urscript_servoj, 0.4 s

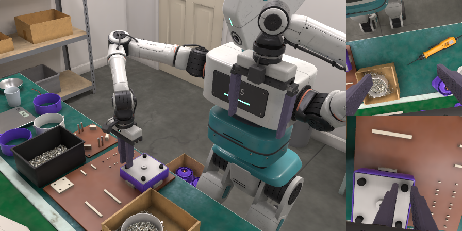R joints 106 62 -117 120 -90 75 55, 386 -277 85, 0 0 -100, 2 -100 0, 24. L joints 148 38 -100 99 -41 108 -115, 322 168 448, 0 0 -100, 0 100 0, 128. Torso joints 323. Base. Camera 997 519 928, -61 -57 -54, -69 72 3
servoj([1.8488, 1.0810, -2.0507, 2.0944, -1.5755, 1.3030, 0.9622]) # right
rq_move(206) # right
servoj([2.5750, 0.6681, -1.7534, 1.7348, -0.7119, 1.8785, -2.0093]) # left
rq_move(0) # left
set_torso([0.323])
set_base([0.000, 0.000, 0.0000])

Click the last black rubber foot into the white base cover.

servoj([1.9915, 1.0548, -1.9578, 2.1806, -1.4144, 1.4416, 1.0556]) # right
rq_move(140) # right
servoj([2.5741, 0.6696, -1.7539, 1.7381, -0.7128, 1.8762, -2.0085]) # left
set_torso([0.324])
set_base([0.000, 0.000, 0.0002])
